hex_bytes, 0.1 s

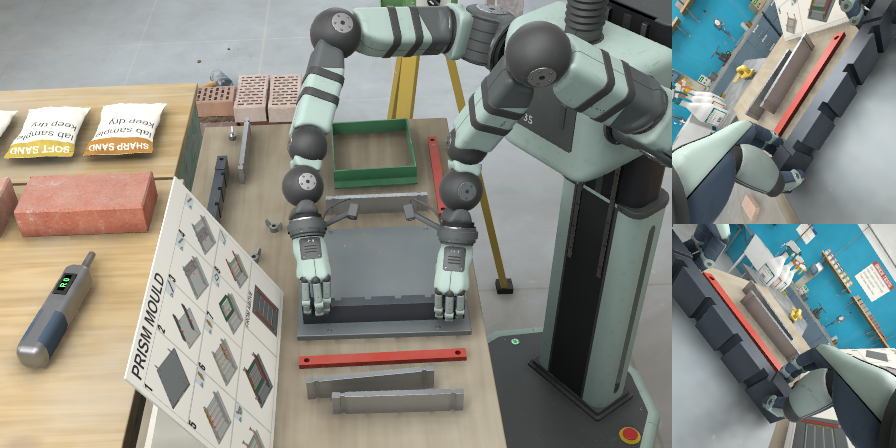R -72 1017 1054, 2 98 -22, 11 -22 -97, 19, tips 12 20 105, 16 52 105, 5 51 105, -11 49 102. L 131 1032 1055, -1 100 6, 17 -6 98, 18, tips 13 -22 105, 18 -54 106, 3 -51 105, -11 -49 102. Base. Camera 1065, -3 63 78, 100 5 0

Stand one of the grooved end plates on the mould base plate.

800800800800800800BCA7FF7E67FF808820801800820800800820800800800800800800800BD780081A80C8007DF8008007E18017FC7DA801800800800
